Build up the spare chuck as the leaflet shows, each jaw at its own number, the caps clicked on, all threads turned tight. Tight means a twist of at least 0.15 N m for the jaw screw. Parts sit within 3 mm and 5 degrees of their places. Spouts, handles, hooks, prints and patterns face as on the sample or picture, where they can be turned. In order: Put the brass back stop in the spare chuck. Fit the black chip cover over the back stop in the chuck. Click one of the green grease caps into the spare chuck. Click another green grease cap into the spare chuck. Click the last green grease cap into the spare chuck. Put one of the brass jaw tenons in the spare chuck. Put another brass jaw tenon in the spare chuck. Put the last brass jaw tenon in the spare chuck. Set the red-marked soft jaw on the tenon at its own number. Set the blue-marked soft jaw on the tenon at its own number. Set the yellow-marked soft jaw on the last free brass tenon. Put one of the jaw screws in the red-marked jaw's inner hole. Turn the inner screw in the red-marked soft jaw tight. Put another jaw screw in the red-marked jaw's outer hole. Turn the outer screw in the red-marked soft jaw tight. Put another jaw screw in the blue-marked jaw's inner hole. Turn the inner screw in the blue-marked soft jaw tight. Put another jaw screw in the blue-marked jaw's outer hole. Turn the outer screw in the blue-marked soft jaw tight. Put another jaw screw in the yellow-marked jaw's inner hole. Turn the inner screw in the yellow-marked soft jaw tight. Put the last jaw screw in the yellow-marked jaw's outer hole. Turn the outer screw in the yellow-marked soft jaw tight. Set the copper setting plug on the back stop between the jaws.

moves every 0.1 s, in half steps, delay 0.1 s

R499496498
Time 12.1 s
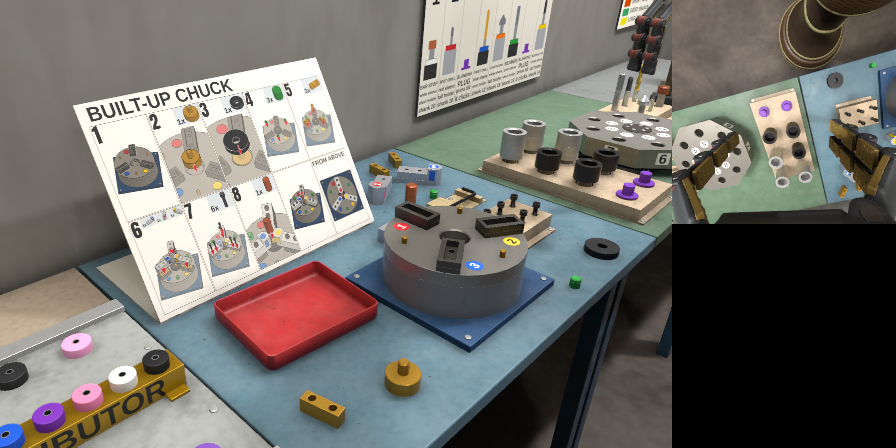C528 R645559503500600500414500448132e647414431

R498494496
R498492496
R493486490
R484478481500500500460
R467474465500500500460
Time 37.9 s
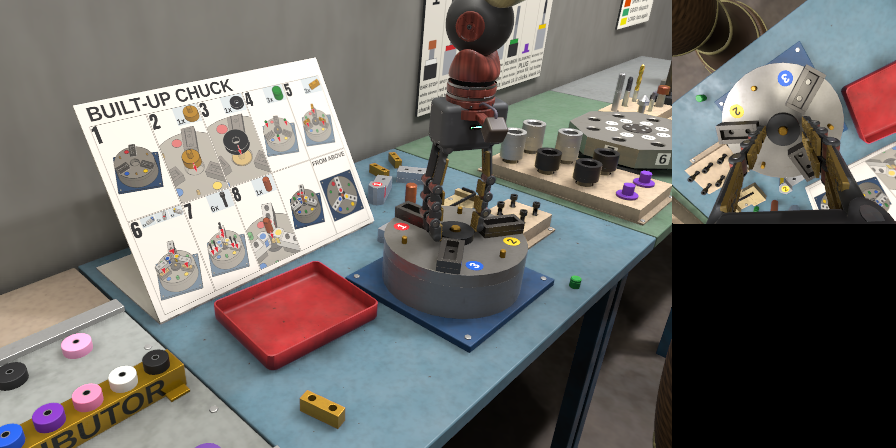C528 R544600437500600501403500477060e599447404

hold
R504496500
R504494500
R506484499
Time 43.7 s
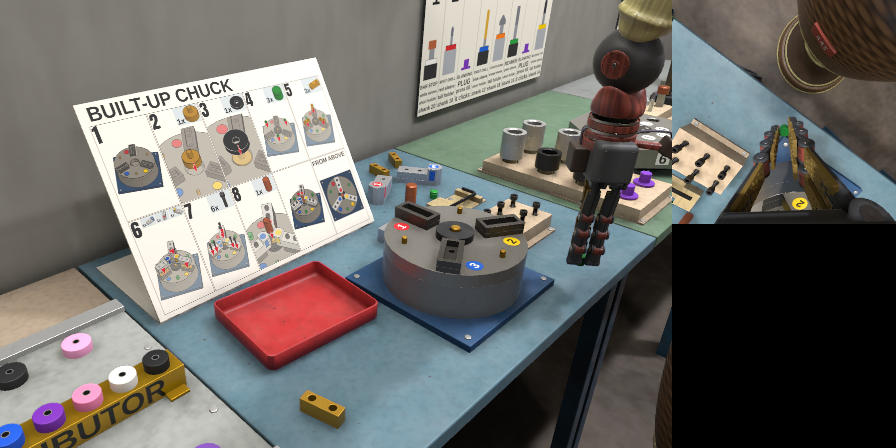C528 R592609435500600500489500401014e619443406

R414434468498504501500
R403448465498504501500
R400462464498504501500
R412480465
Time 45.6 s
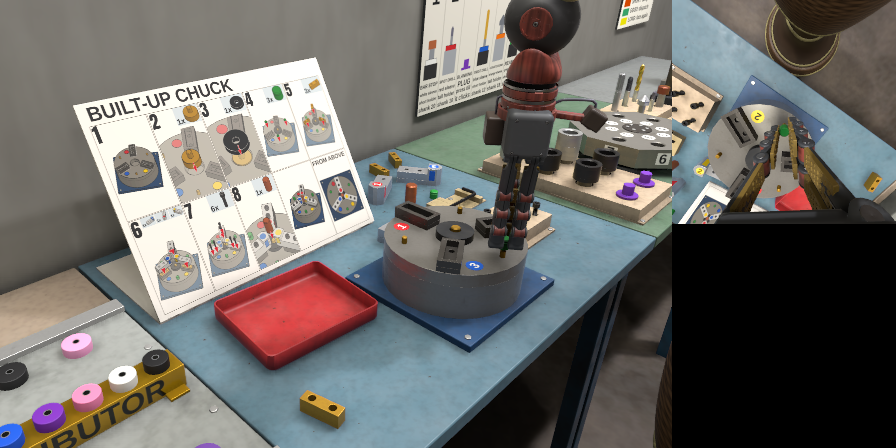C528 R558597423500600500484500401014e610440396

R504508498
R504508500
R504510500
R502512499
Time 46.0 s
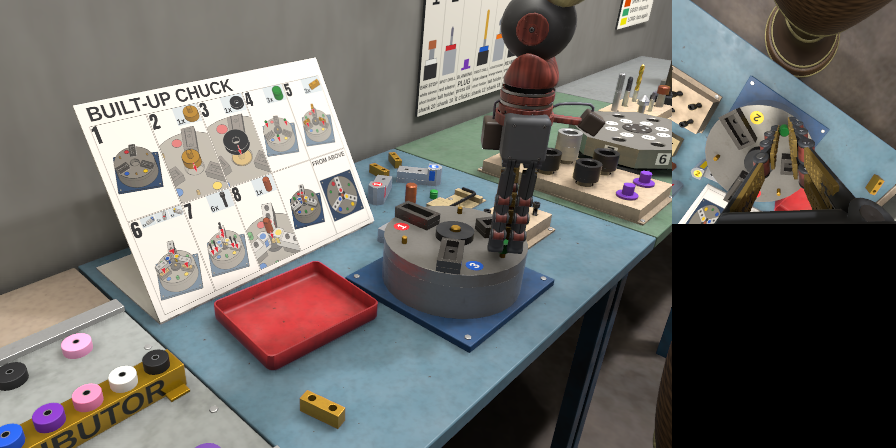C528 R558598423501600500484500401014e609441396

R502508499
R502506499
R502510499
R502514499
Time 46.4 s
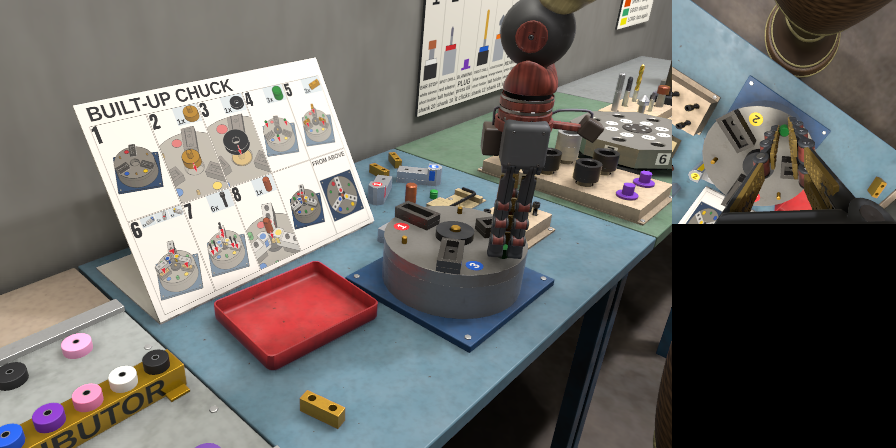C528 R558600423501600500484500401014e607442397

R502518499
R502522499
R502524499
hold
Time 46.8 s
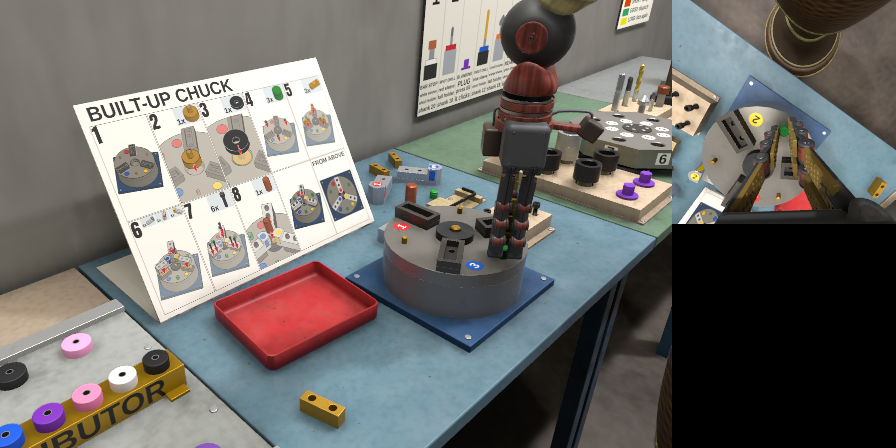C528 R558600423501600500484500401014e606443398

hold
R502518499
R502510499
R502504499
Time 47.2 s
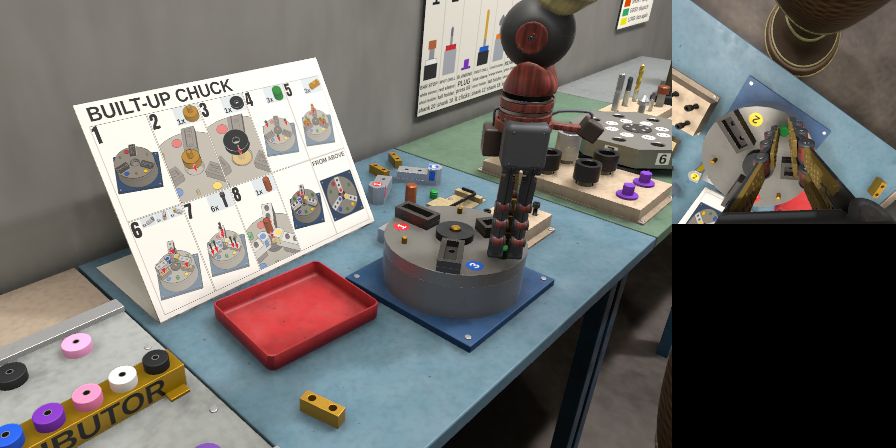C528 R558600423501600500484500401014e606443398

R502498499501500502511
hold
hold
hold
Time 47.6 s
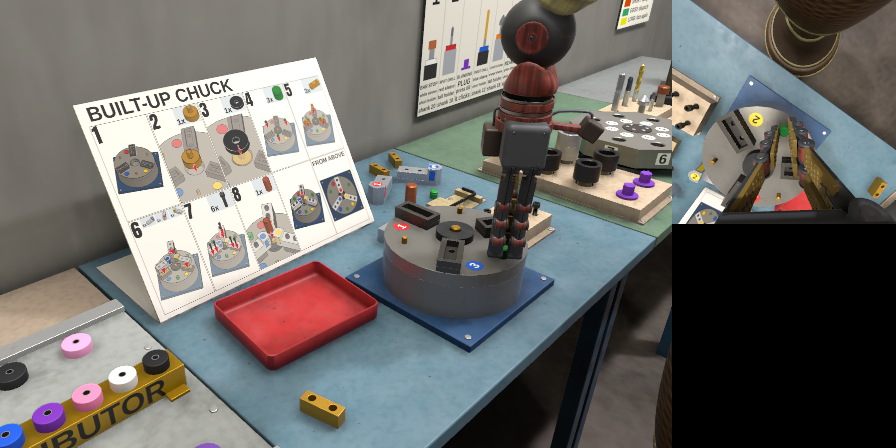C528 R558600423501600500484500401014e607442397

hold
hold
hold
R504492500
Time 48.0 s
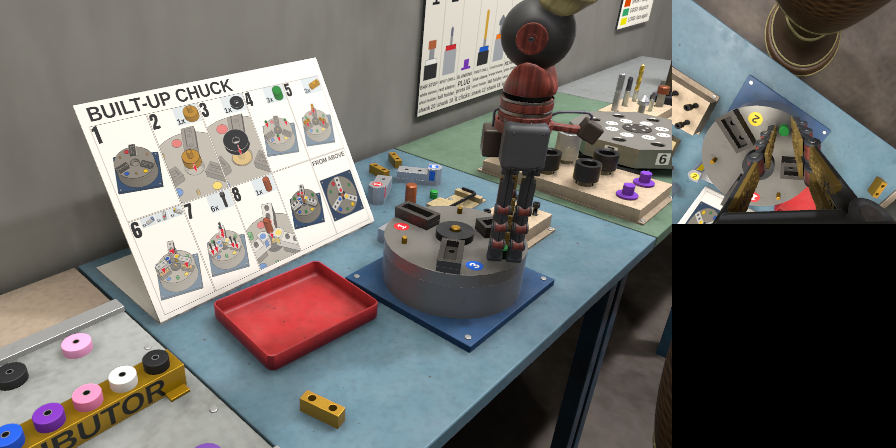C528 R558600423500600500484500401025e607442397

R503488501
R502478504
R501468511500502500505
R499460536500508500500
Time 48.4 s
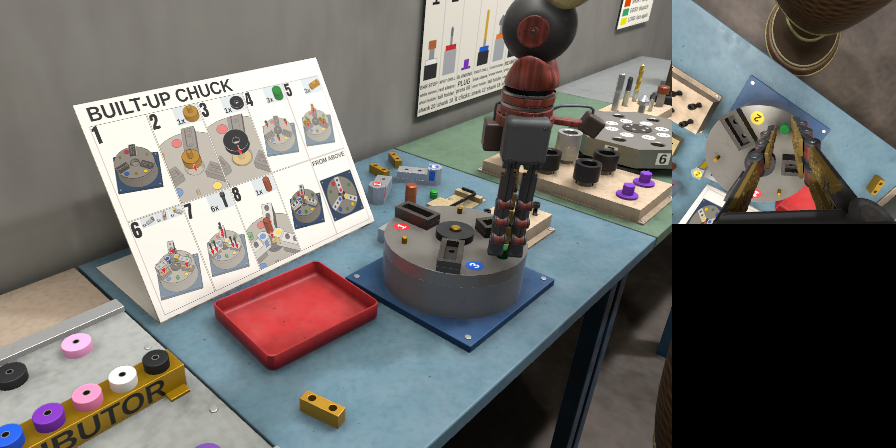C528 R558598423500600500484500401025e609441397

R497460563500514500500
R494470594500520500500
R492482613500526500500
R491492624500530500500
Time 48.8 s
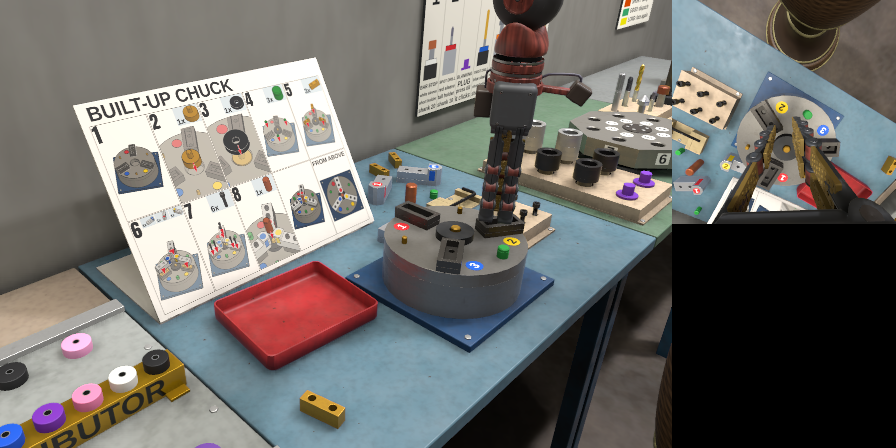C528 R557591438500600500473500404030e611440400

R492498626500534500500
R493504628502536499500
R493510628502538499500
R493518628503538501500
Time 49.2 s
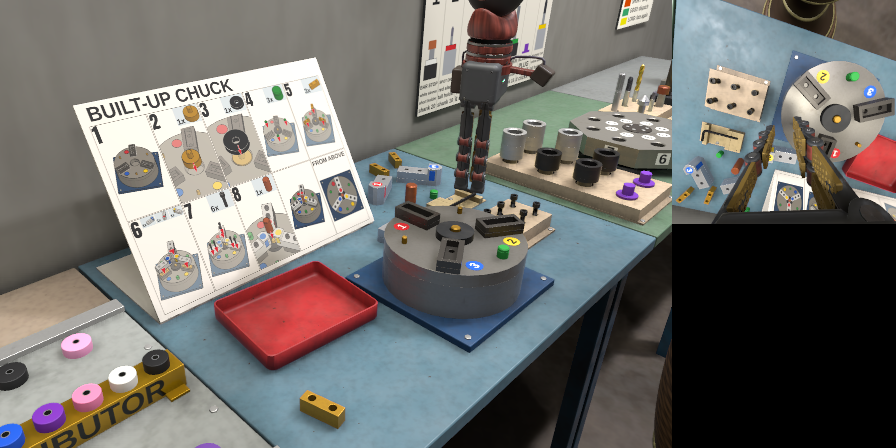C528 R555592464500600499451499413030e608445413

R492522626503538501500
R492528626504538500500
R491532624504538500500
R493540619503534501500
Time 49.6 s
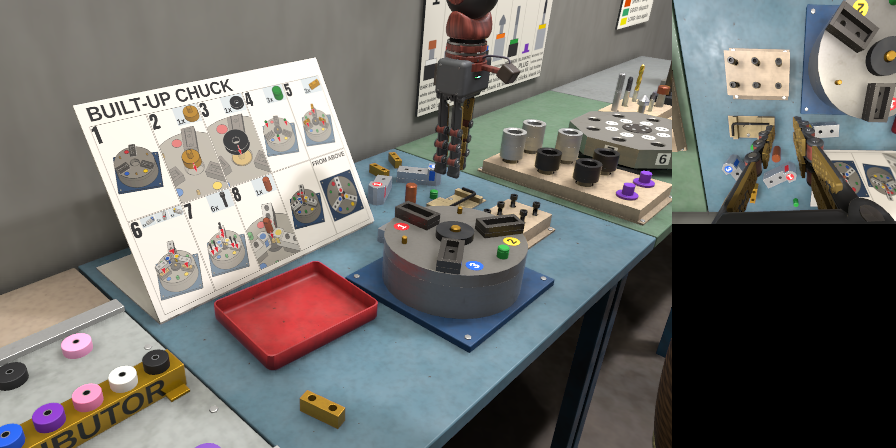C528 R553597489500600499430499429030e603455429

R494546612503530501500
R494554594503526501500
R495556573503520501500
R498552543503514501500
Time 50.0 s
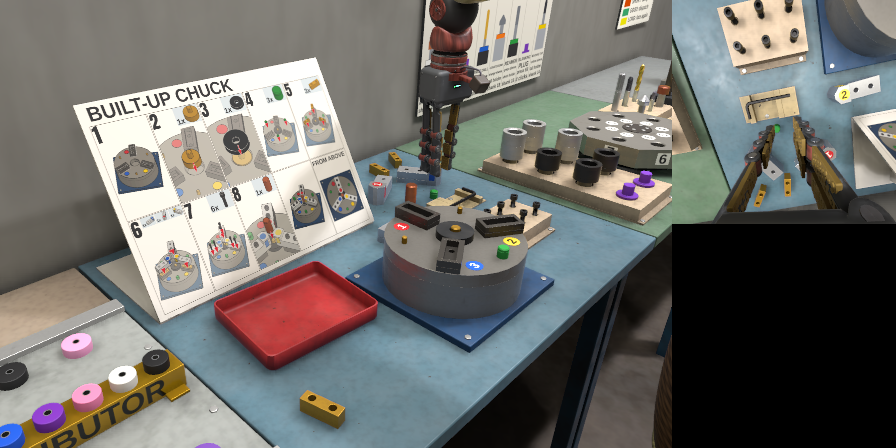C528 R551607511500600499417499444030e599468444

R500538522503508501500
R500524504
R500510500
R502502499
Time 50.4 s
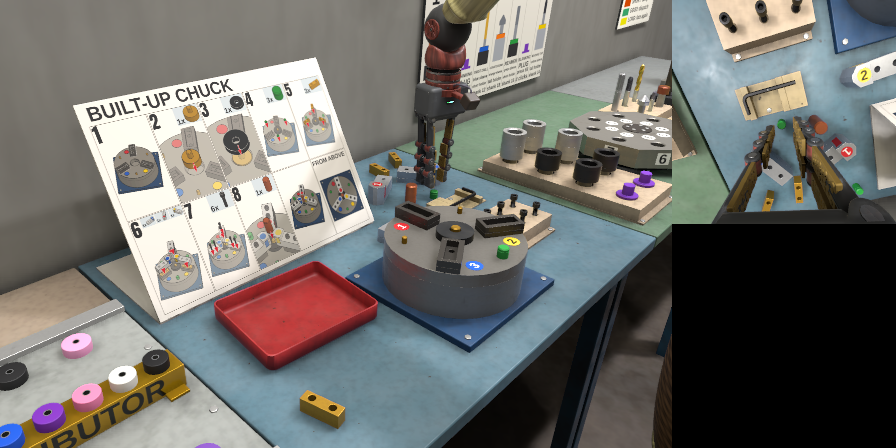C528 R551615515500600499414500449030e597476450

hold
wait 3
R504502498
R506508499
R509522500
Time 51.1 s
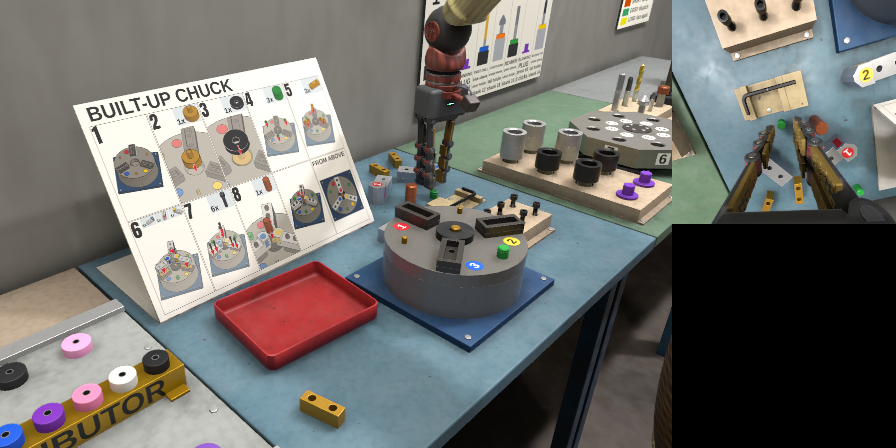C528 R551615515500600500414500448030e597477450

R510530502
R507528501
R504516498
R502504499
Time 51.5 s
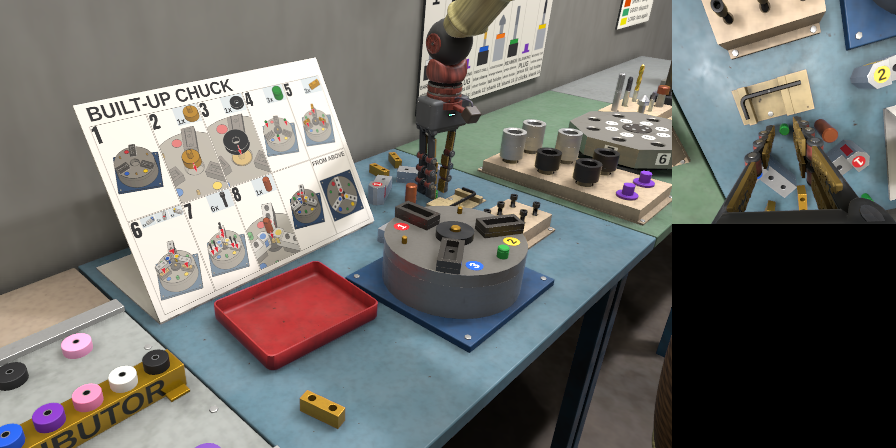C528 R552621516500600500414500448030e596480452

hold
R502496499
R502496499502500499477
hold
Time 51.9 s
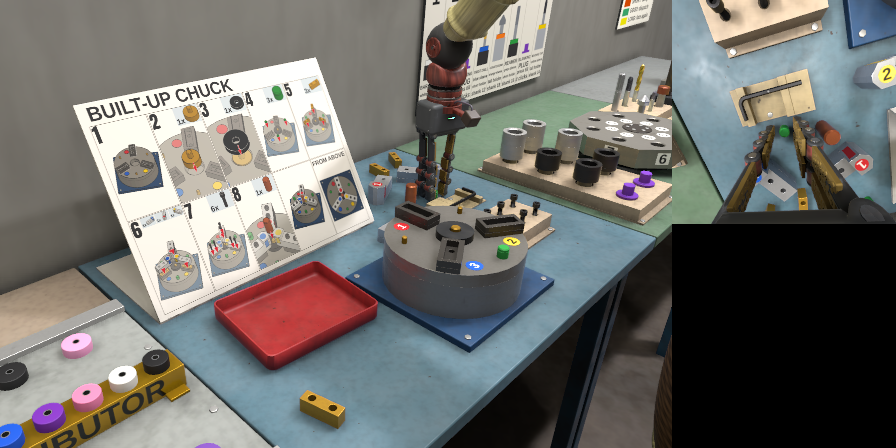C528 R552622516500600500414500448030e596481452

hold
hold
hold
hold
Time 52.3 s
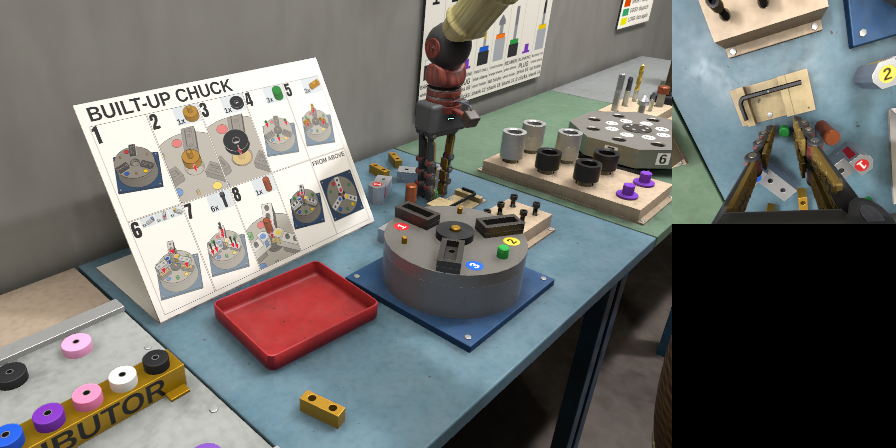C528 R552622516500600501414501448030e596481452

hold
hold
hold
hold
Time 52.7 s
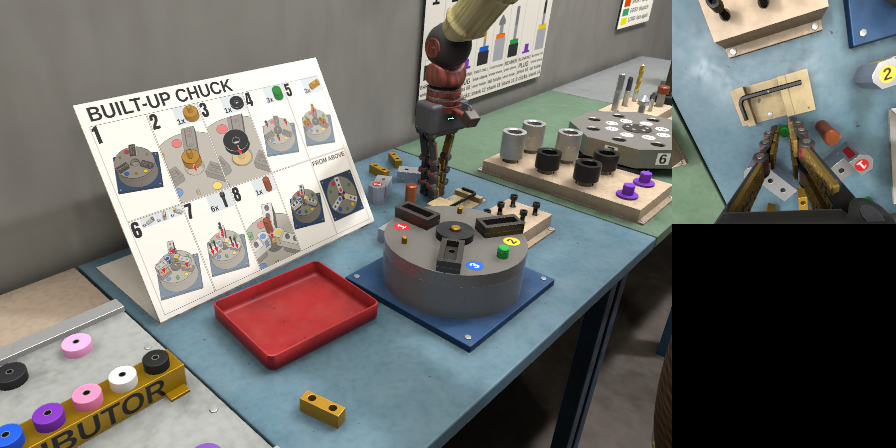C528 R552622516500600501414500448015e596481452

hold
hold
hold
hold
R502494499
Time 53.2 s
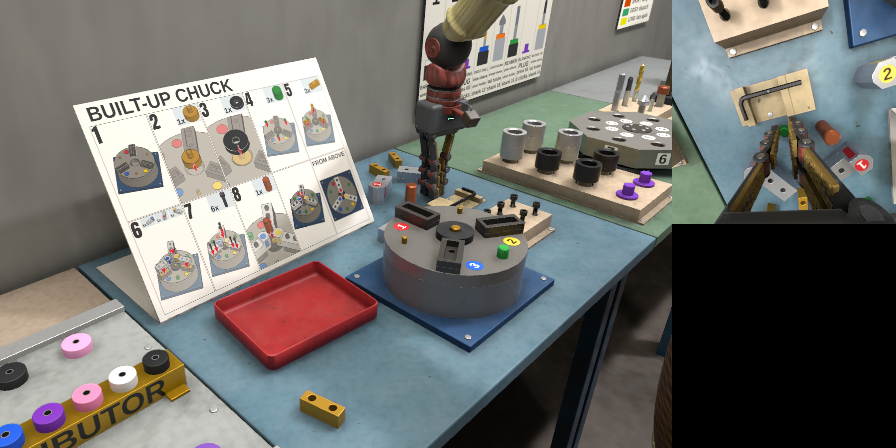C528 R552622516500600501414500448014e596481452

R502490499
R503478496
R504466494
R502446481
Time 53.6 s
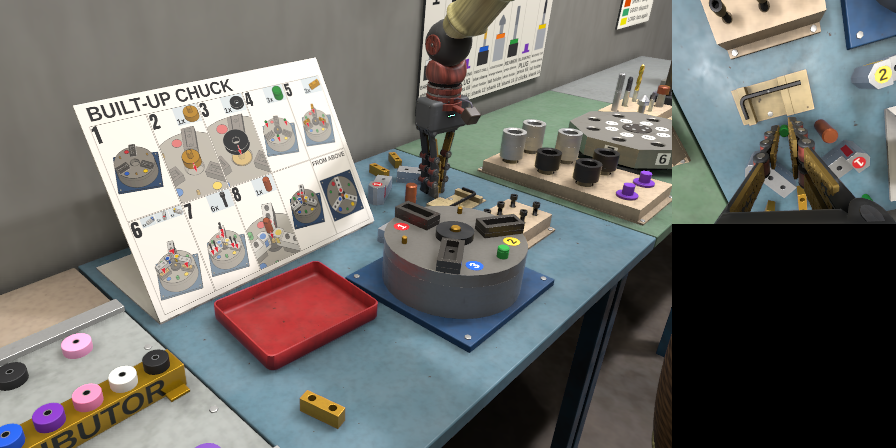C528 R552620515500600501414500448014e596480451

R501434466
R499424443
R501426420
R499434401
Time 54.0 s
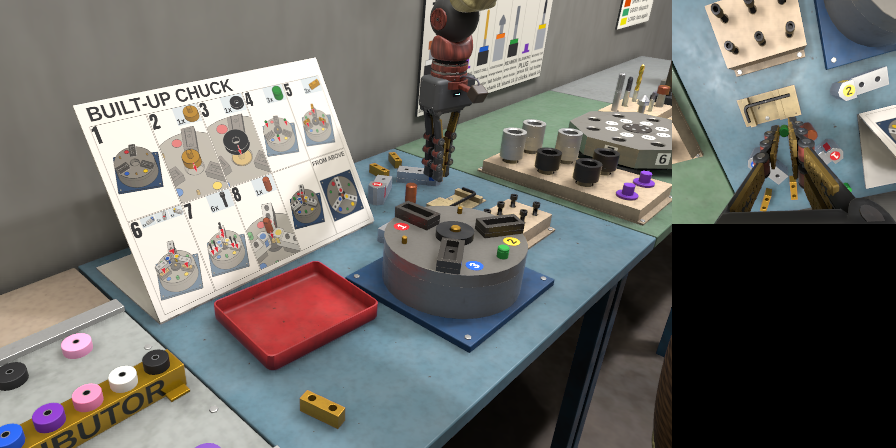C528 R552607507500600501414501448014e599470444

R498442390
R497454384
R498462381
R498472381
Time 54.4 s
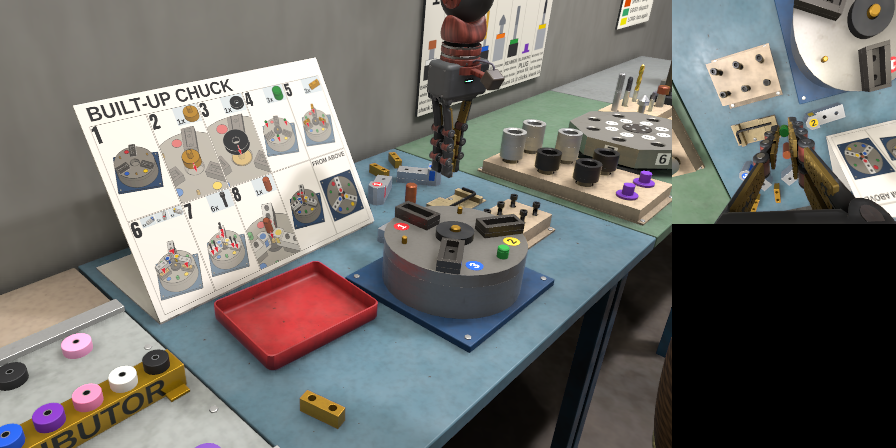C528 R551596485500600502414501448014e602456429

R498480385
R498490399
R499498416
R500508440
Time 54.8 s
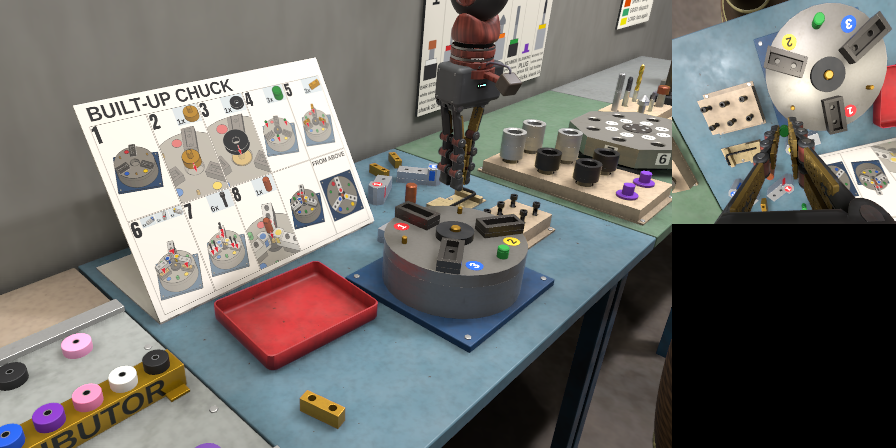C528 R550593463500600502414501448014e604448416

R502512463
R503510483
R502506495498500501500
hold
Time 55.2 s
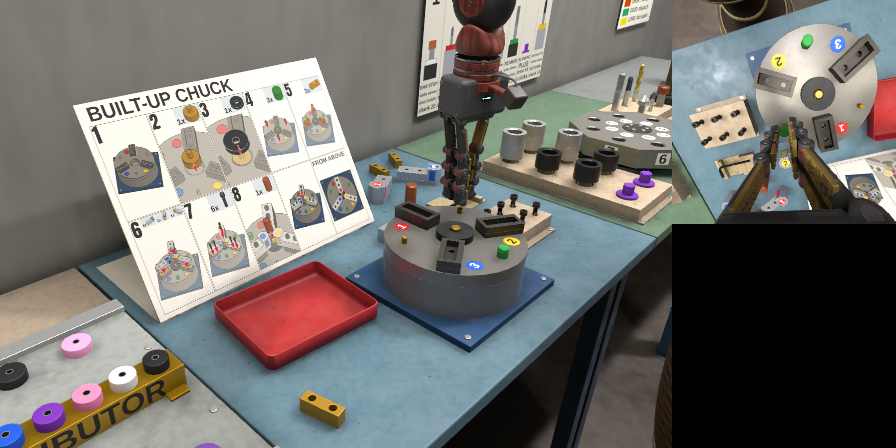C528 R550596456500600501414500448014e604447412

hold
hold
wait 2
R504500498
R504504500
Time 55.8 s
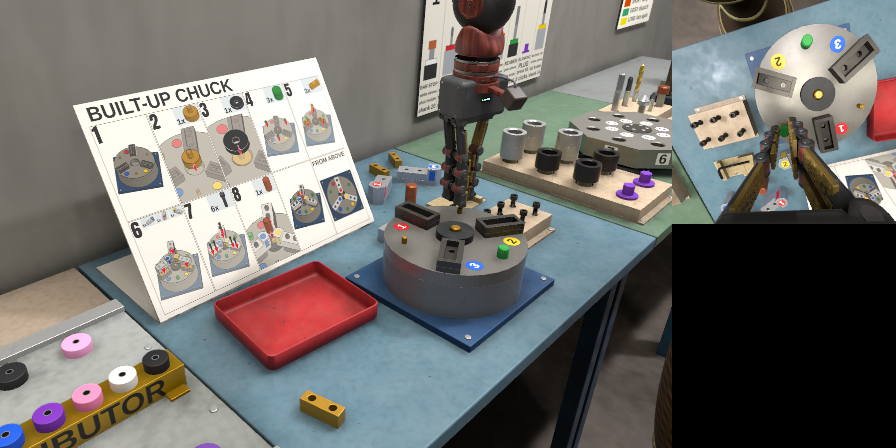C528 R550596456500600500414500448014e603448413

R504506500
R504506500
R504506498
R502508499
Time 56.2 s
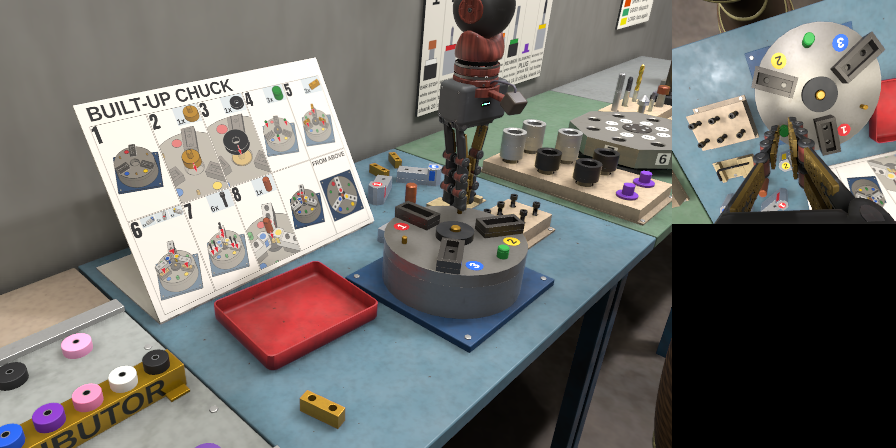C528 R550598457500600500414500448014e603448413

R502508499
R502512499
R502514499
R502516499
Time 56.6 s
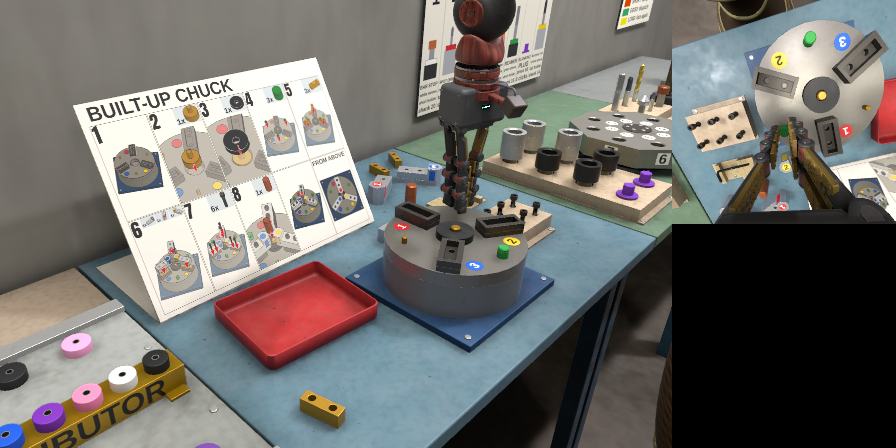C528 R551600457500600500414500449014e602449414

R502508499
R502510499
R502514499
R502518499
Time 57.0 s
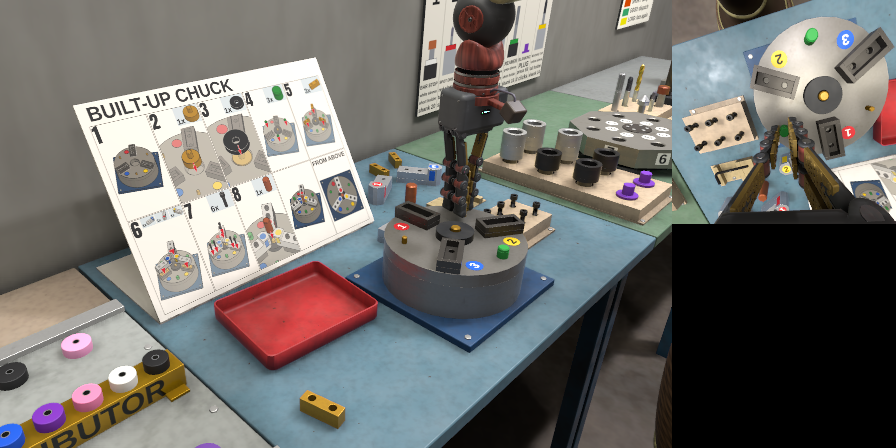C528 R551601457500600500414500448014e601450415

R502520499
hold
hold
R502510499
R501500497500500500511
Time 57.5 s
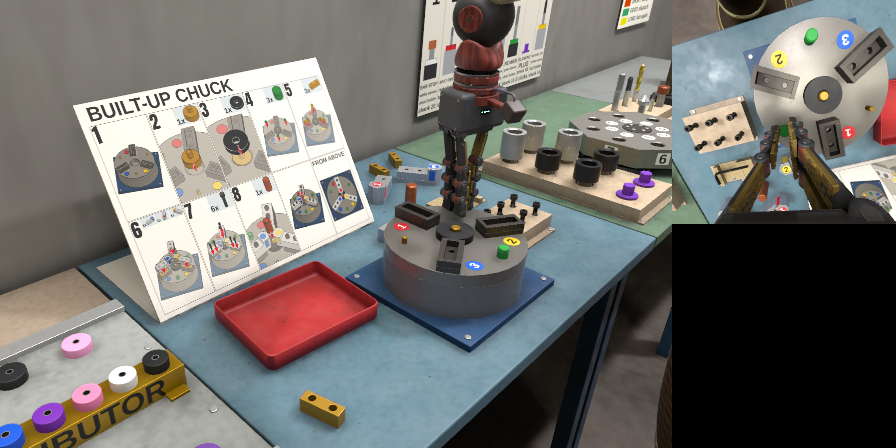C528 R550601457500600500414500448014e601450415

R501498497
hold
hold
hold
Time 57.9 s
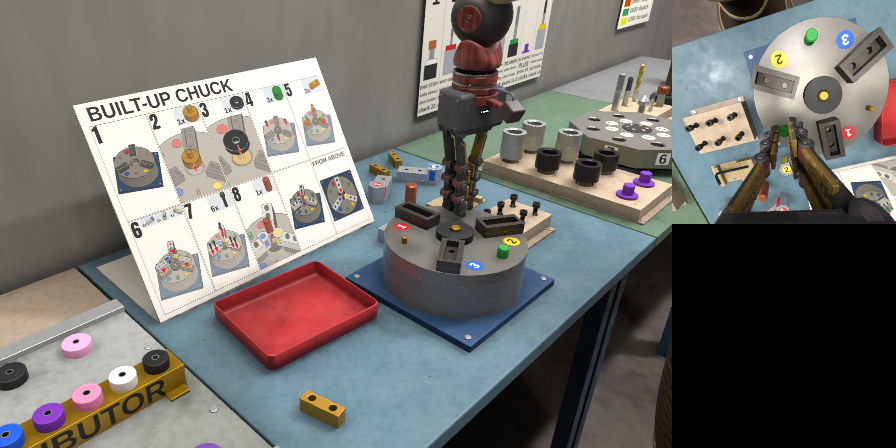C528 R550601457501600500414501449014e601450414

hold
hold
hold
hold
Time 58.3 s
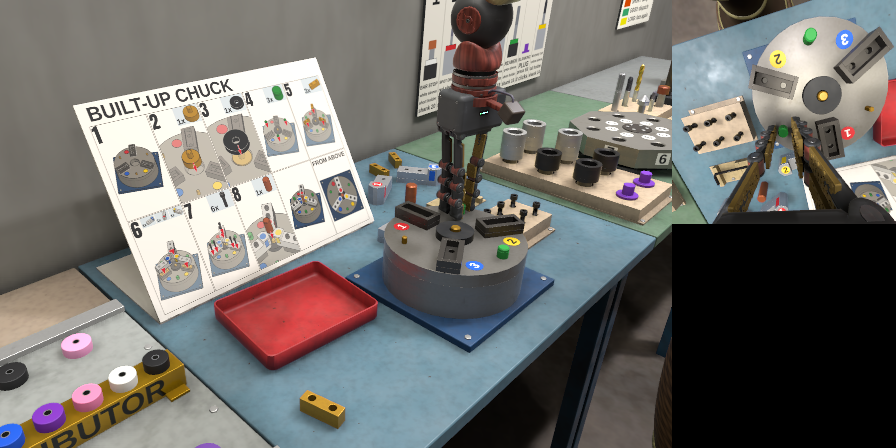C528 R550601456501600500414501448025e601450414

R503494501
R503490501
R502478504
R503468512498500501505
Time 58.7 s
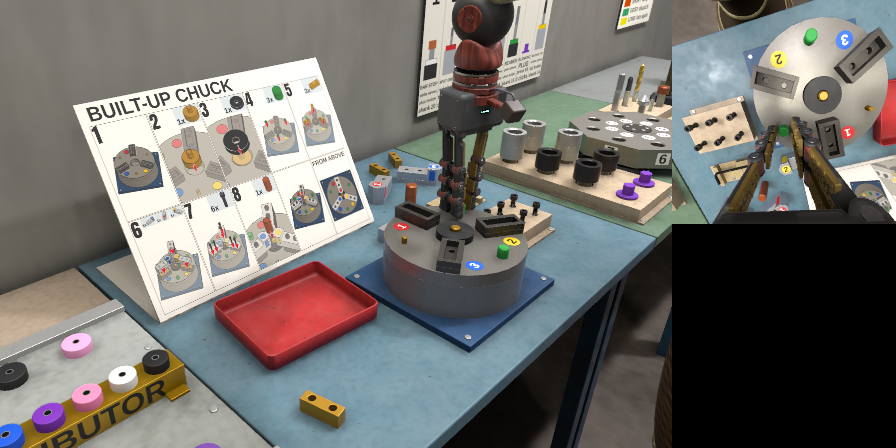C528 R550600457500600500414500448025e602450414

R502464537499500503500
R500466564499498503500
R491474593500496504500
R482484611500494504500
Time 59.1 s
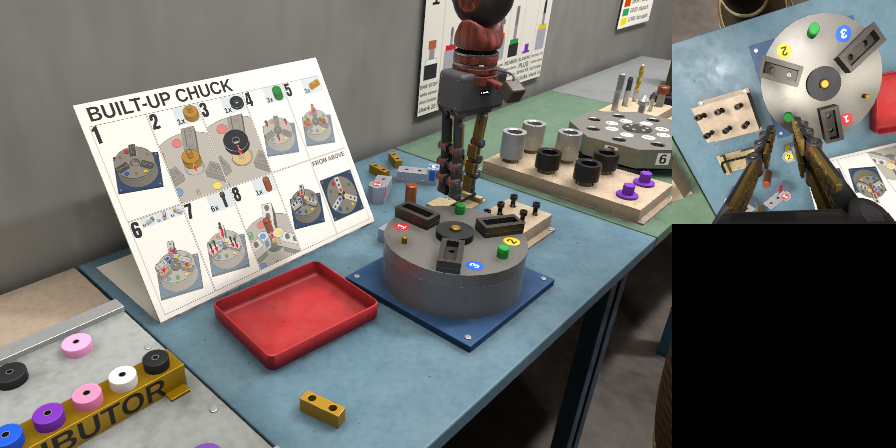C528 R550594463499600500415499448030e604448416

R471496619500494504500
R461502621501494506500
R450510617501494506500
R441514613502492508500
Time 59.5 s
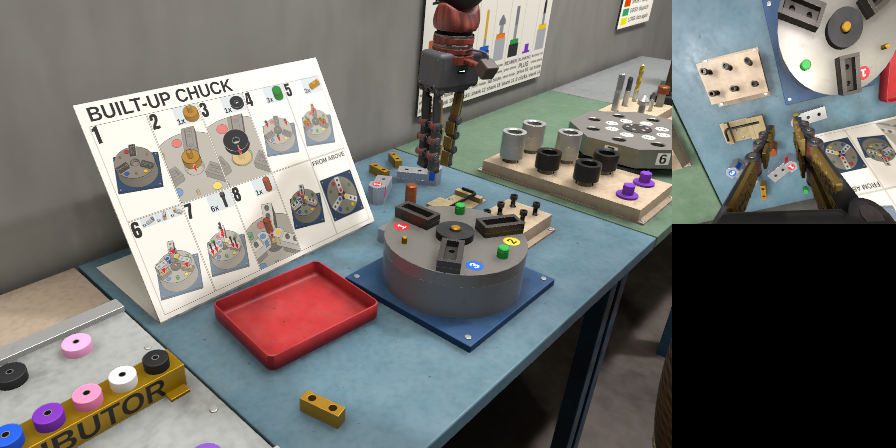C528 R544593487496600498417496445030e601456428

R429518605502492508500
R421522598500492509500
R412528589500492509500
R406532581502492508500
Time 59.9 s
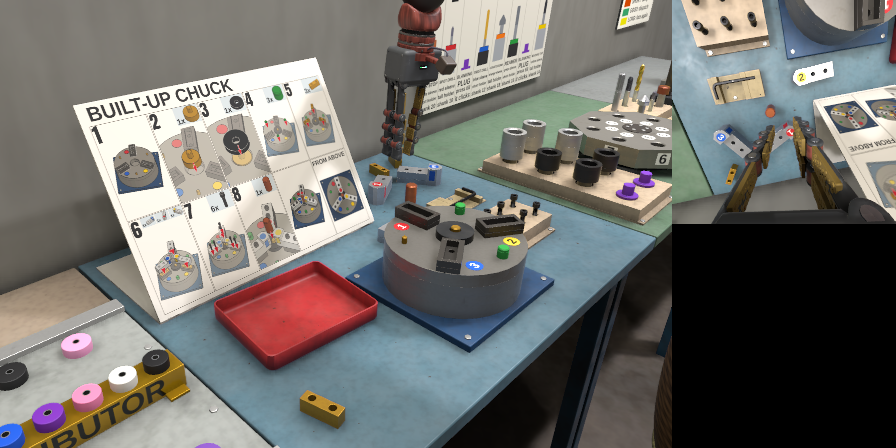C528 R530597509492600497420491440030e593471443

R401536570502494508500
R402538559501494506500
R410542543501494506500
R423540533501496506500
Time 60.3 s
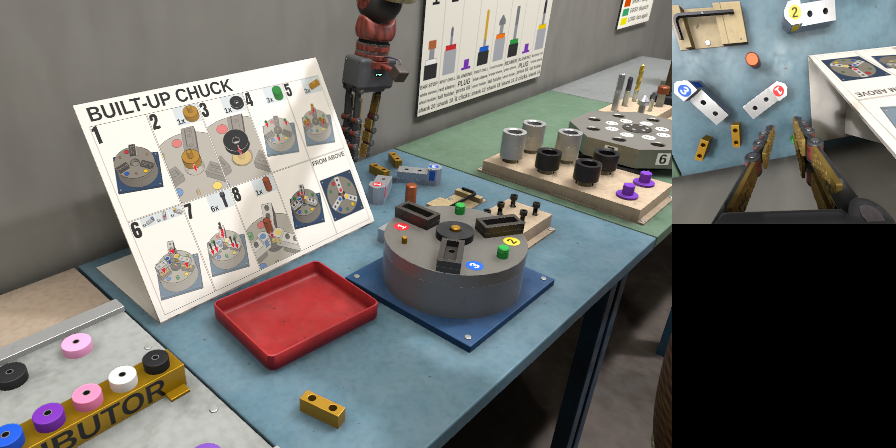C528 R511605524488599495424488437030e582494453

R446536517
R470530506502498504500
R487518500
R496508497
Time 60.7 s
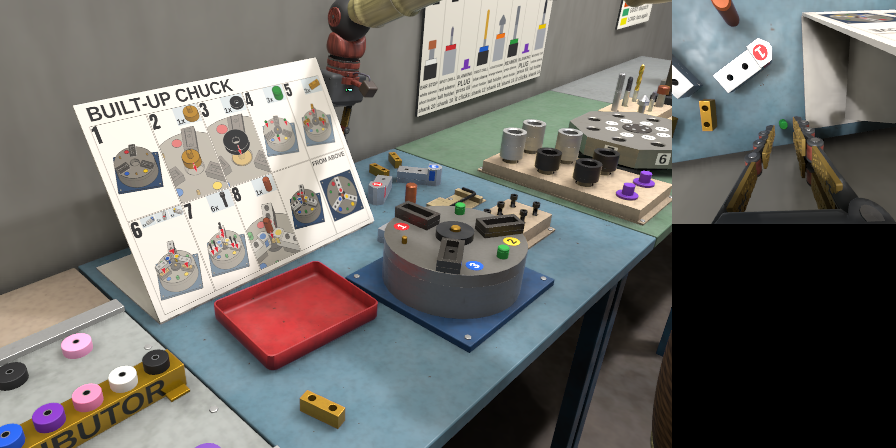C528 R498613529487599494425486435030e576513457

hold
hold
hold
hold
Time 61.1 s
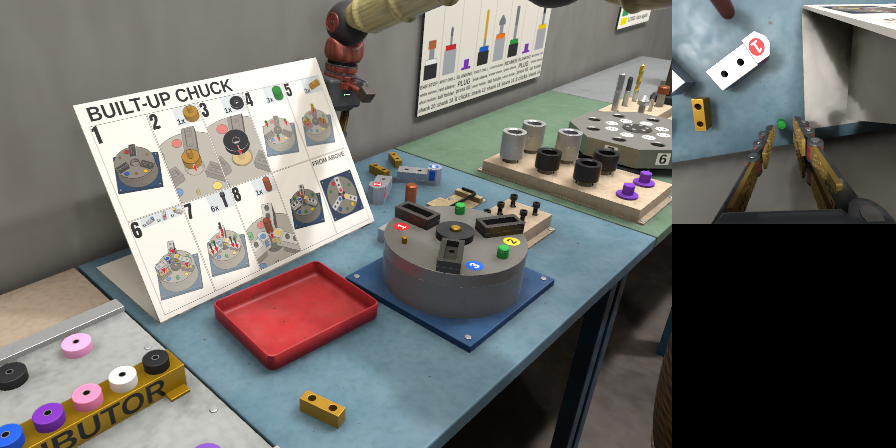C528 R498614529486599495426486435030e575514457

hold
hold
hold
R506494495
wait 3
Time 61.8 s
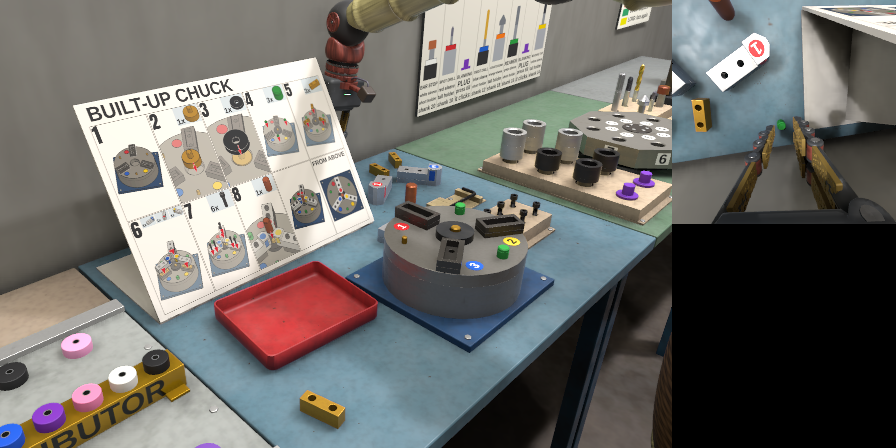C528 R498614528486599495426486435030e576513457

hold
R504502498
R504508500
R506520499
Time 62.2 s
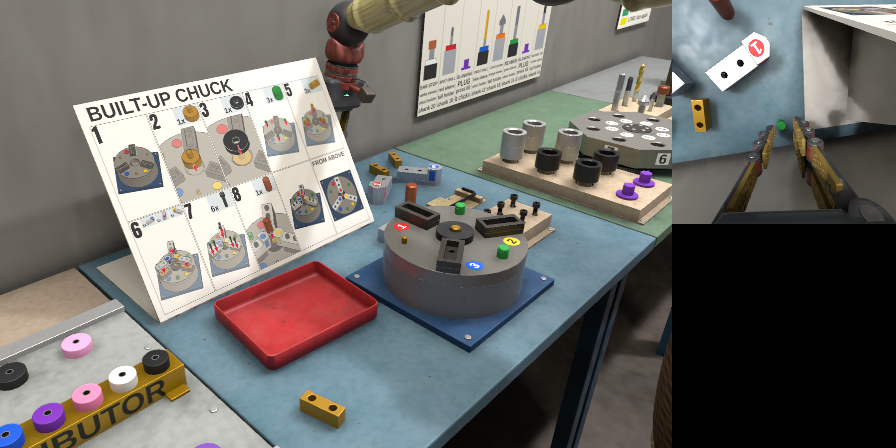C528 R498615528486599495426486435030e575514457

R504528500
R505526496
R505518496
R503502496501500502500
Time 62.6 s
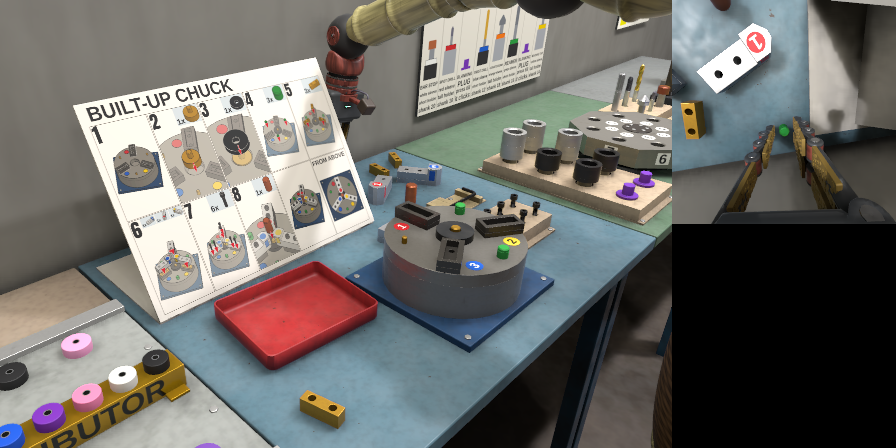C528 R498621529486599495426486435030e575518457

hold
R504494498
R504496498500500500477
R504496498
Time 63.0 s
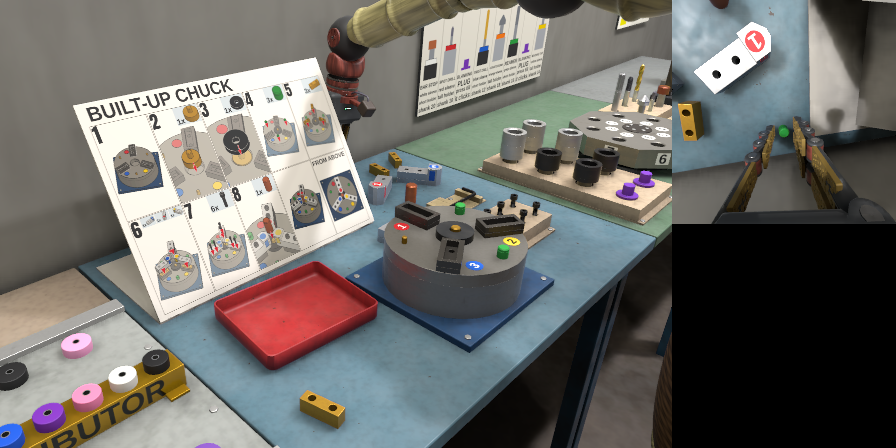C528 R498621529485599495426486435030e575518457

hold
hold
hold
hold
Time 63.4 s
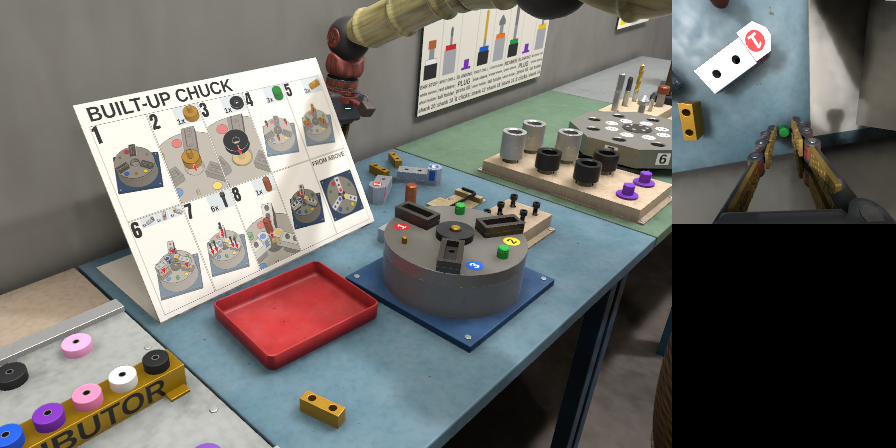C528 R498621529486599495426486435021e575518457

hold
hold
hold
hold
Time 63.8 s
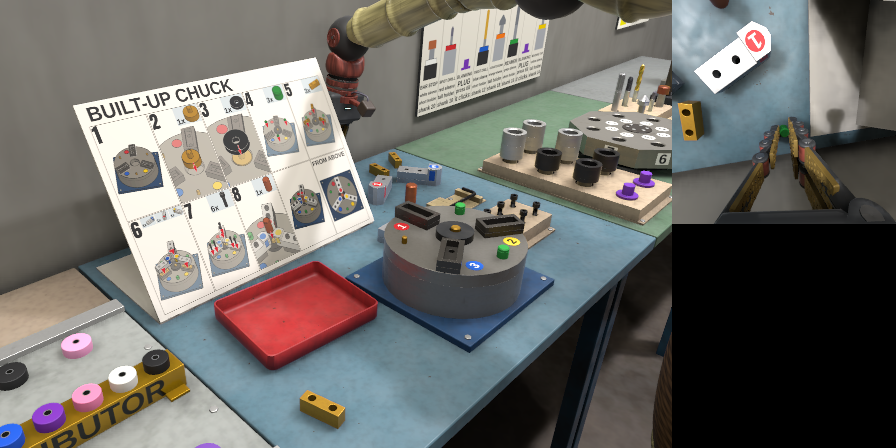C528 R498621529486599495426486435015e575518457

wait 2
R504492498
R504488498
R504478498
R505466497
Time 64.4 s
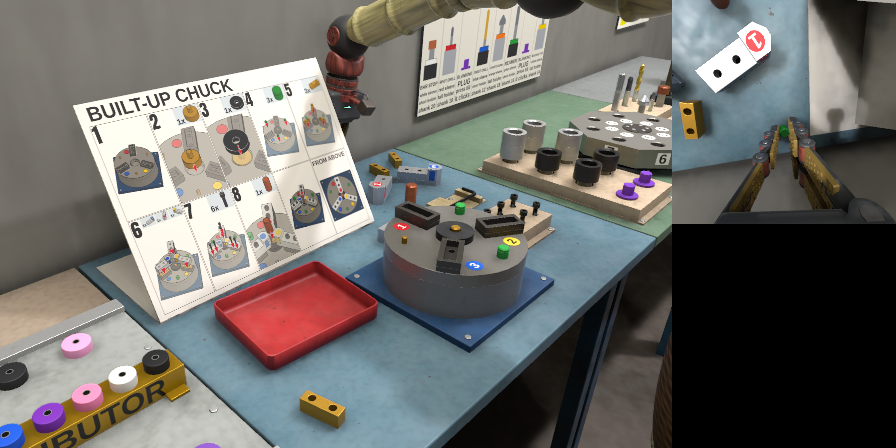C528 R498620529486599495426486435015e575518457

R509452496
R516446492
R541448484
R567454474
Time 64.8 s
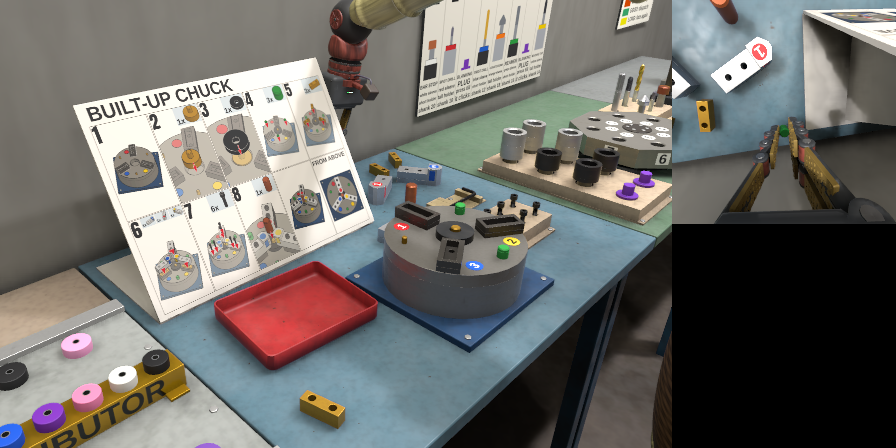C528 R500612528485599495426486435015e576511457

R592460460
R602462449
R606464438
R602464426497500499500
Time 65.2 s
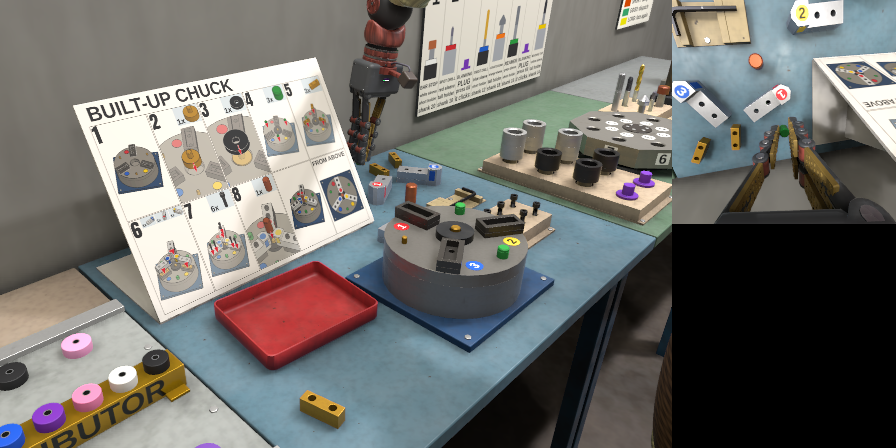C528 R518605520485599496426486435015e586488452

R598466417
R591466407
R578468396
R563468387
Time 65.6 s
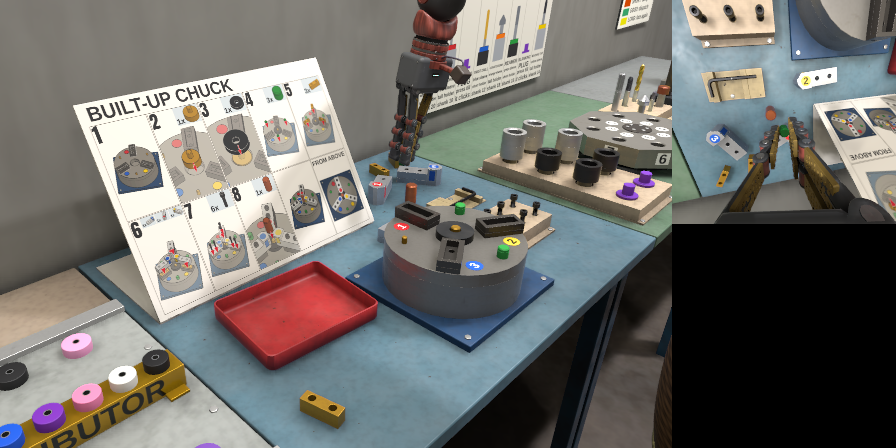C528 R536598503484599496426485435015e598468442

R546472378
R529474375497500499500
R509476371
R493480370
